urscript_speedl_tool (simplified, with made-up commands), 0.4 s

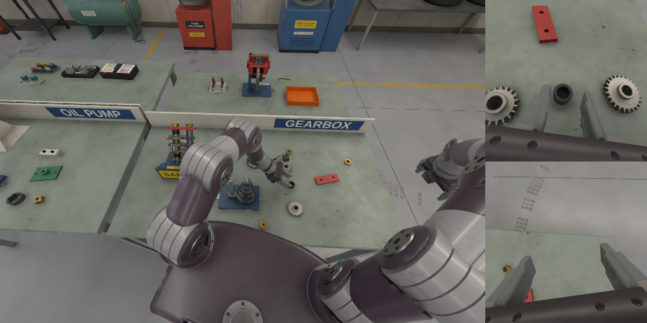R 632 568 288, 44 89 9, 20 1 -98, 94. L 216 804 422, 73 67 -16, -19 -2 -98, 44. Base. Camera 1679, 0 83 55, 100 0 0

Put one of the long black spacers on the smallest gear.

right: speedl(in_tool([0.000, 0.000, 0.000, 0.00, 0.00, 0.00]), a=5)
right: rq_move(1)
left: speedl(in_tool([-0.028, -0.007, 0.081, 0.01, 0.01, 0.02]), a=5)
left: rq_move(137)
set_base([0.000, 0.000, 0.000])
